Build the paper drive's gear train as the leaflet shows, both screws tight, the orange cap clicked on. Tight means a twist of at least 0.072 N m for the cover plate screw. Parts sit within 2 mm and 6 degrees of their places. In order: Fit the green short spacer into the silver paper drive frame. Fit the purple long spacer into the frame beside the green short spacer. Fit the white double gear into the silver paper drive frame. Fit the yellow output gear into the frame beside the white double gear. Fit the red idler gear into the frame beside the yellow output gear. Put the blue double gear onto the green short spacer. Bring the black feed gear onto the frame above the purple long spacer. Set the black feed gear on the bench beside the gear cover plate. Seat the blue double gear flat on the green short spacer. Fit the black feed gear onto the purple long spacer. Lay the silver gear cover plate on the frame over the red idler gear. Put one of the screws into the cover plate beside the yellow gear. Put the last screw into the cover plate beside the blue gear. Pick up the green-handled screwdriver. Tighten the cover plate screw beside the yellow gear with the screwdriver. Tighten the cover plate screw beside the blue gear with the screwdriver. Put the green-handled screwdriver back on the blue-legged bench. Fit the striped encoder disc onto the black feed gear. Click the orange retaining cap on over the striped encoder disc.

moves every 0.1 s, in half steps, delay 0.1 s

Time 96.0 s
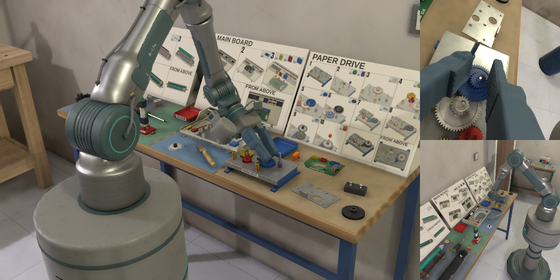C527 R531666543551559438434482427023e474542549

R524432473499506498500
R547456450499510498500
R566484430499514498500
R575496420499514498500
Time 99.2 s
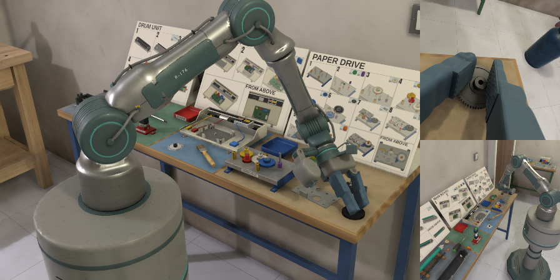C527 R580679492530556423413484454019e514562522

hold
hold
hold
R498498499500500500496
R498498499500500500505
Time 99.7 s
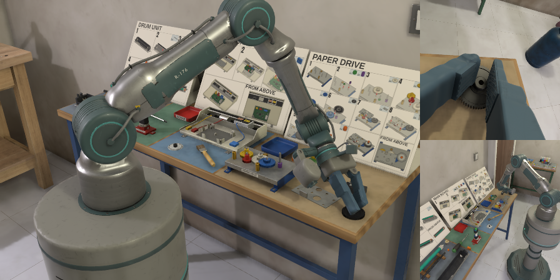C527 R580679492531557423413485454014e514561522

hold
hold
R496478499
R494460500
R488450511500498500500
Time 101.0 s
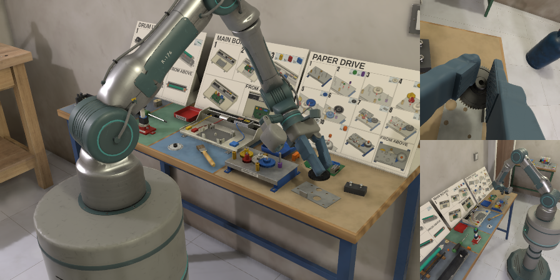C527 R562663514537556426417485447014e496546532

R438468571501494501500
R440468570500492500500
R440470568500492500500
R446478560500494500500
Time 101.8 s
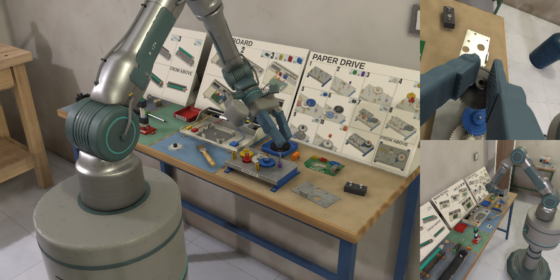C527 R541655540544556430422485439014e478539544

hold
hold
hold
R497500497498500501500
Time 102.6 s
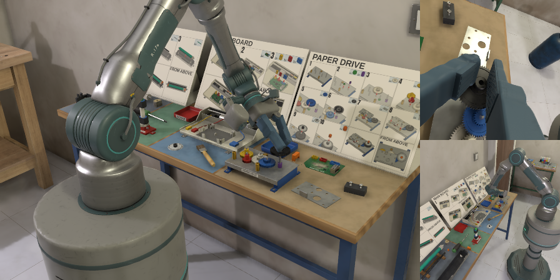C527 R541657540544556429422484440014e479542546

R496506498
R497504500
hold
hold
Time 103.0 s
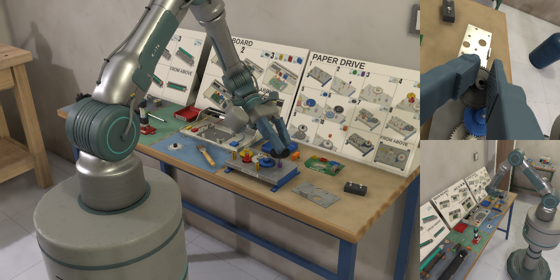C527 R540659540544556429422484440014e480543546

hold
R497510497
R497526497
R497532500
R496530498
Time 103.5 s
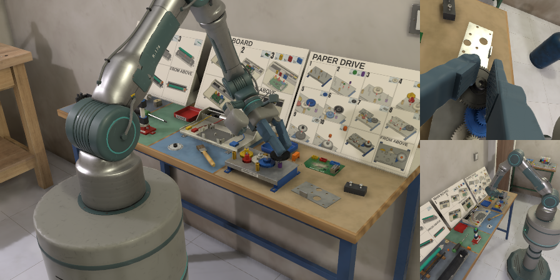C527 R541662540544556429422484440014e481545547

R496516498
hold
hold
R496498498500500500510
R496498498500500500504
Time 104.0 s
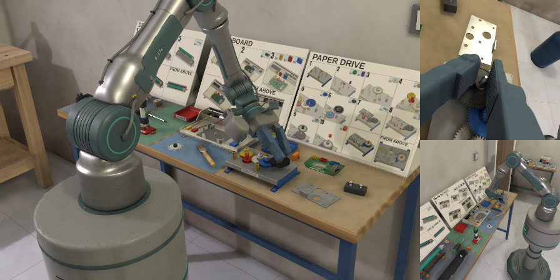C527 R541666540544556429422484439014e482547549

hold
hold
R499498498
hold
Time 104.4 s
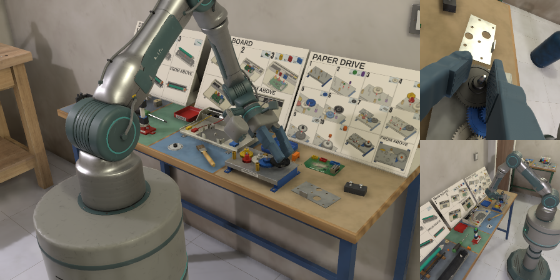C527 R540666540544556429422484439023e482547549

hold
R499498498500500500494
hold
hold
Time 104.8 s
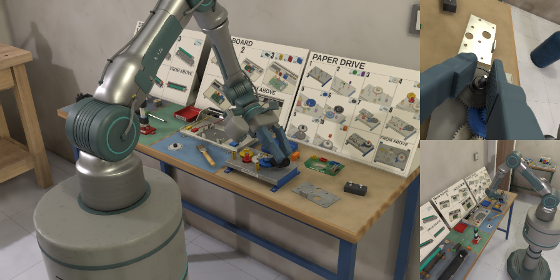C527 R540666540544556429422484439017e482548549

hold
R496480498
R496460498
R495442497
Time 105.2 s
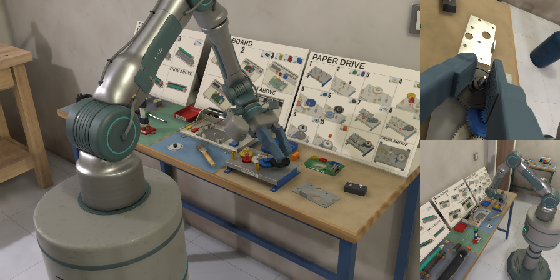C527 R540665540543556429422484439017e482547549

R497434497
R499440498
R499454498
R497474500
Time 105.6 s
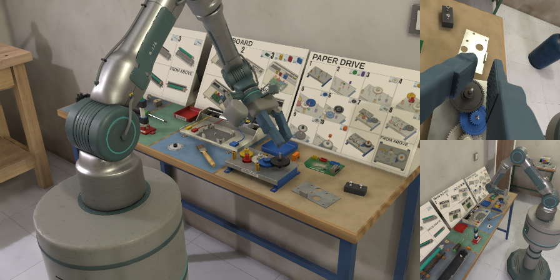C527 R540653539544556430422484439017e477538543

hold
hold
hold
R499496498
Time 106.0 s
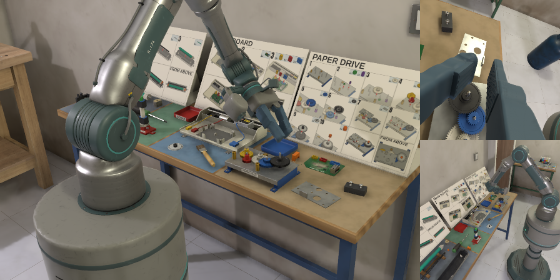C527 R540650539543556429422484439017e476537542

R499496496 B500501500
R502498493 B501503500
R505498491 B502505500
R508498491 B503507500
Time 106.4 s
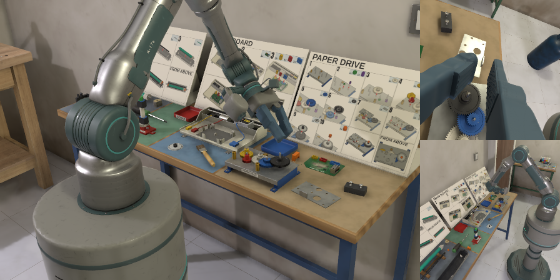C527 R540650539543556429422484440017e476537542

R511496488 B504508500
R513496484 B504509500
R516498482 B505511501
R518498480 B506513501
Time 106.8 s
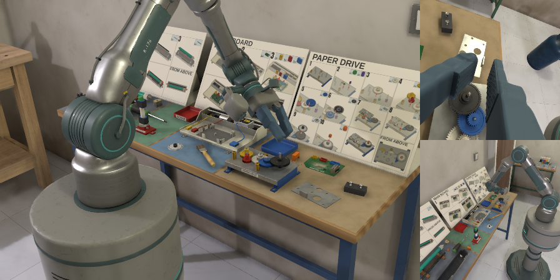C527 R540650539543556429422484440017e475537543

R520496481 B506514500
R521496478 B506514500
R519498476 B506514500
R521498478 B506514500
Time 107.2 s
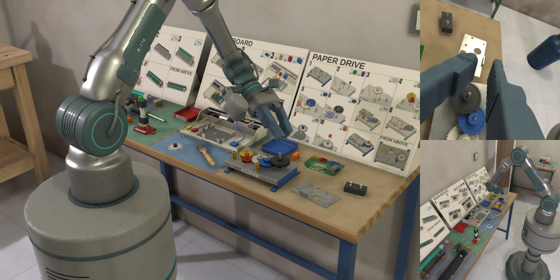C527 R540649539543556429422484440017e473537545

R522498479 B506514500
R521496478 B506514500
R519496479 B506514500
R516496482 B505513500
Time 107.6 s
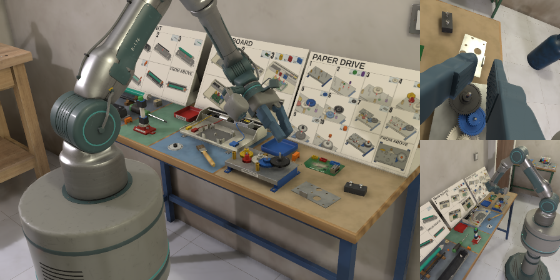C527 R540650539543556429422484439017e471537547

R514498483 B505511500
R513498484 B504509500
R513498487 B504508500
R510496490 B503507500
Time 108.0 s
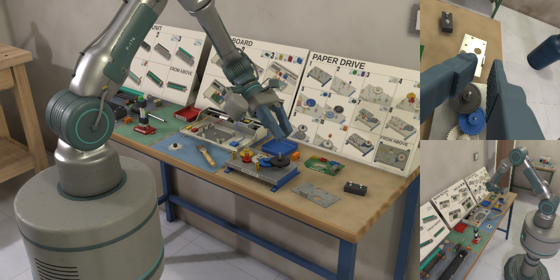C527 R540650540543556429422484439017e469537549

R505496493 B502505500
B501503500
R499498496
hold
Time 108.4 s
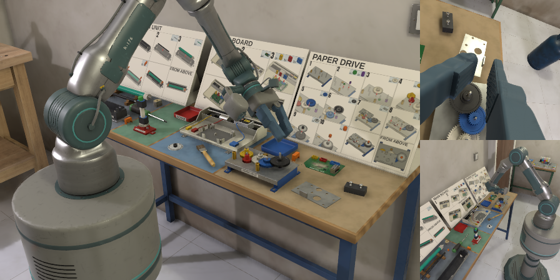C527 R540650540544556429422484439017e468537549

hold
hold
R496498498500502500507
R496500495503514500500
R498502491507530502517
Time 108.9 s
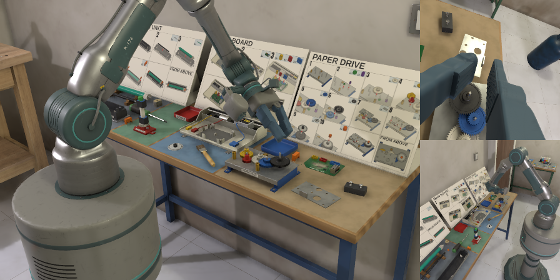C527 R540650539543556429422484440017e468537549

R499504487510544502500
R498508484511556502511
R496508485513562502500
R495508485512562503500
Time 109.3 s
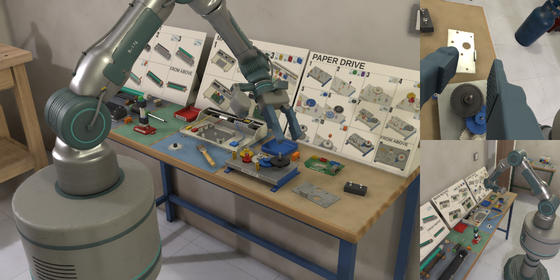C527 R540651537519561423407486466045e475543549

R495508485513562499500
R497508487514562496500
R498506488513562496500
R498508490512562496500
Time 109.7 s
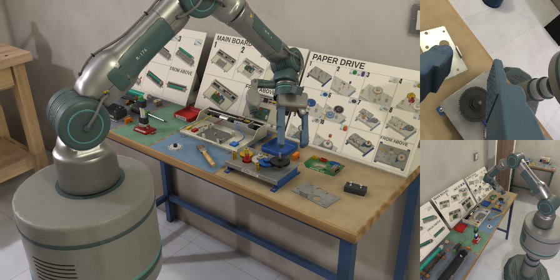C527 R540654535483569429401488511045e485550544

R499508490511562495500
R500508490510562491500
R499508492509562490500
R501506493510562488500
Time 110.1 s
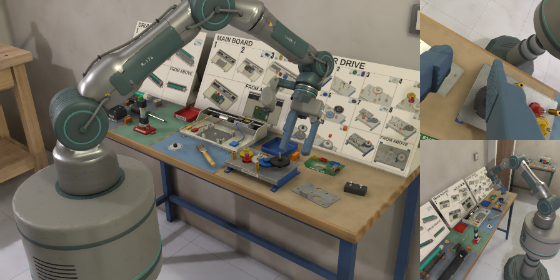C527 R540656533457575450417489554045e493556536

R501506492509562489500
R503508492509562489500
R505508491505562488500
R506506492502562487500
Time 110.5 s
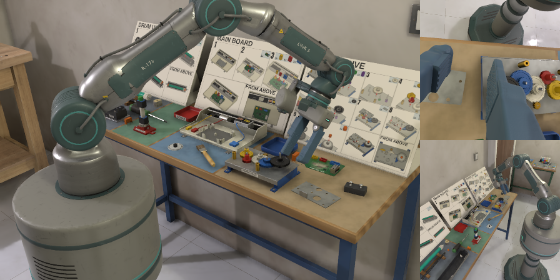C527 R541658532446581478450490586045e497556526

R506506492503562486500
R507506492503562486500
R508506492499562485500
R509506491497562488500
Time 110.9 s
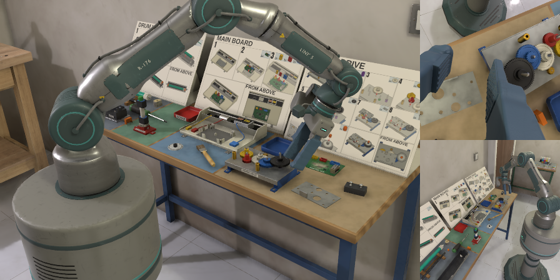C527 R543660530450587504494492600045e496552516

R508506490496562488500
R510506488494560487500
R509506489494560487500
R510506487493562488500
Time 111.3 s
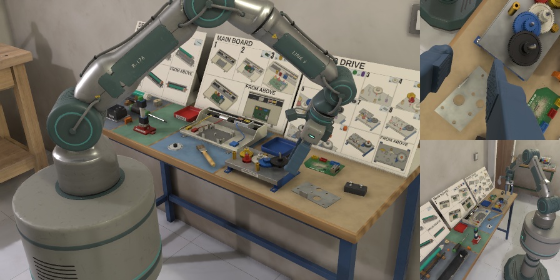C527 R545662528465591521540494592045e492546509

R510506485491562491500
R510506486490562493500
R509506486489562494500
R510506485488562492500
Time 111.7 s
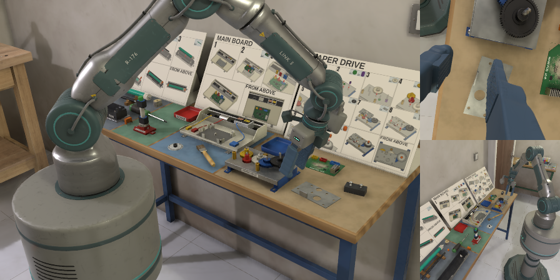C527 R548665526483595527577496564045e488540506

R508506484487562494500
R508506484487562498500
R508506484487562500500
R508506483487562501500
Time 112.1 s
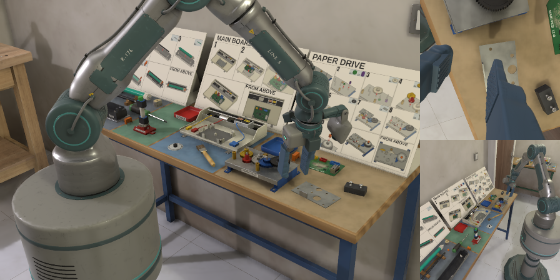C527 R550666523496597523596497527045e484537506

R508504485488562501500
R506506484488562502500
R506506483489562506500
R506506482489562507500
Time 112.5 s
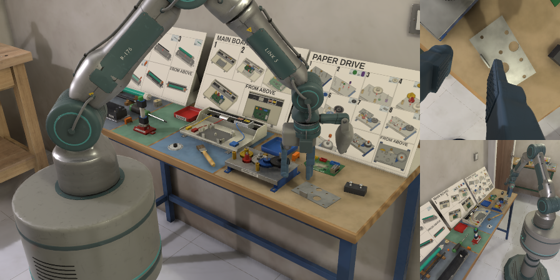C527 R552668519505599512597499475045e483536508

R504506483490560508500
R501506486490558507500
R502504489492546506500
R501500492494532505500
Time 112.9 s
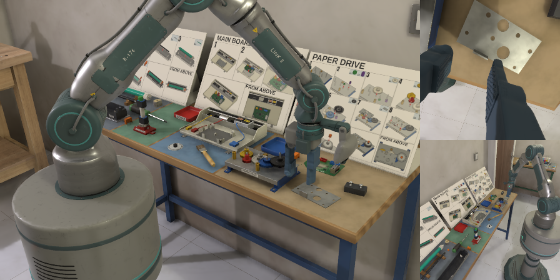C527 R554670516502600503576500435045e485538509

R499498496497518503500
R499498499
hold
hold
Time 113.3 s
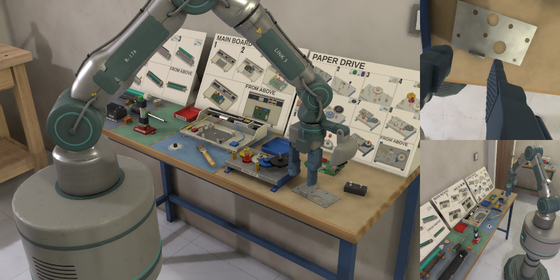C527 R554671515500600500565500424045e486539510

R494516500500500500493
R492534501500500500489
R493540502
R495532503
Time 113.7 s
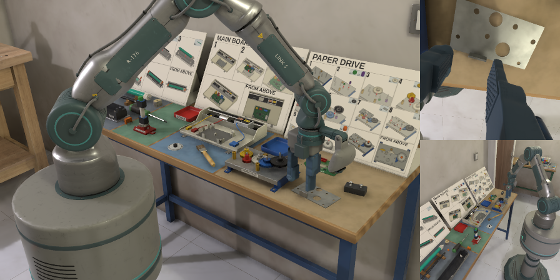C527 R554675515500600500565500424045e488541510

R494526500
R494520500
R496516502
R495512503
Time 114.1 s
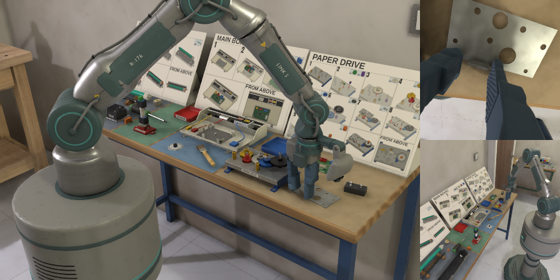C527 R553682516500600500565500424034e491545511

hold
hold
R498498499500500500481
hold
hold
